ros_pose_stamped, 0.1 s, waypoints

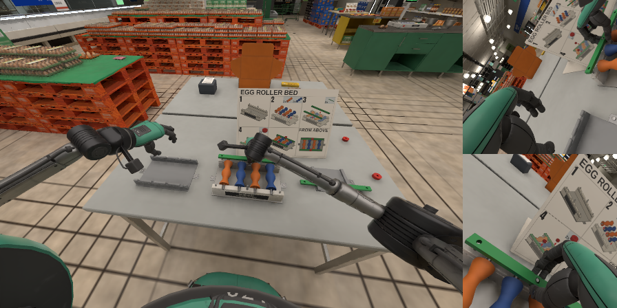R 544 -2 76, 13 0 -99, 99 0 13, 13, tips 15 32 124, 23 59 125, 6 60 125, -10 43 56, -22 42 51. L 476 299 173, 41 7 -91, -80 51 -32, 49, tips 15 -15 124, 24 -78 125, 6 -79 125, -10 -41 66, -21 -39 60. Base. Camera 112 11 541, 69 10 -72, 13 -99 -1
right_pose: {position: {x: 0.5440, y: -0.0020, z: 0.0763}, orientation: {x: 0.704, y: 0.707, z: 0.046, w: 0.043}}
right_gripper: {position: 0.0130}
right_thumb: {thumb_x: 0.0147, thumb_y: 0.0317, thumb_z: 0.1242}
right_index: {index_x: 0.0232, index_y: 0.0595, index_z: 0.1250}
right_middle: {middle_x: 0.0058, middle_y: 0.0599, middle_z: 0.1253}
right_ring: {ring_x: -0.0100, ring_y: 0.0431, ring_z: 0.0559}
right_little: {little_x: -0.0222, little_y: 0.0421, little_z: 0.0510}
left_pose: {position: {x: 0.4756, y: 0.2987, z: 0.1728}, orientation: {x: -0.490, y: 0.845, z: -0.073, w: 0.200}}
left_gripper: {position: 0.0487}
left_thumb: {thumb_x: 0.0146, thumb_y: -0.0147, thumb_z: 0.1242}
left_index: {index_x: 0.0240, index_y: -0.0780, index_z: 0.1254}
left_middle: {middle_x: 0.0062, middle_y: -0.0787, middle_z: 0.1250}
left_ring: {ring_x: -0.0101, ring_y: -0.0406, ring_z: 0.0663}
left_little: {little_x: -0.0211, little_y: -0.0393, little_z: 0.0595}
base: {forward: 0.0000, left: 0.0000, turn_left: 0.000}

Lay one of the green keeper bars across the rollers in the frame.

right_pose: {position: {x: 0.5449, y: -0.0020, z: 0.0764}, orientation: {x: 0.707, y: 0.705, z: 0.037, w: 0.045}}
right_gripper: {position: 0.0002}
right_thumb: {thumb_x: 0.0162, thumb_y: 0.0482, thumb_z: 0.1190}
right_index: {index_x: 0.0222, index_y: 0.0511, index_z: 0.1226}
right_middle: {middle_x: 0.0061, middle_y: 0.0530, middle_z: 0.1222}
right_ring: {ring_x: -0.0101, ring_y: 0.0433, ring_z: 0.0558}
right_little: {little_x: -0.0218, little_y: 0.0422, little_z: 0.0511}
left_pose: {position: {x: 0.4755, y: 0.2986, z: 0.1733}, orientation: {x: -0.490, y: 0.845, z: -0.074, w: 0.200}}
left_gripper: {position: 0.0489}
left_thumb: {thumb_x: 0.0147, thumb_y: -0.0146, thumb_z: 0.1243}
left_index: {index_x: 0.0239, index_y: -0.0773, index_z: 0.1254}
left_middle: {middle_x: 0.0061, middle_y: -0.0781, middle_z: 0.1259}
left_ring: {ring_x: -0.0101, ring_y: -0.0406, ring_z: 0.0665}
left_little: {little_x: -0.0214, little_y: -0.0393, little_z: 0.0588}
base: {forward: 0.0005, left: 0.0003, turn_left: -0.001}
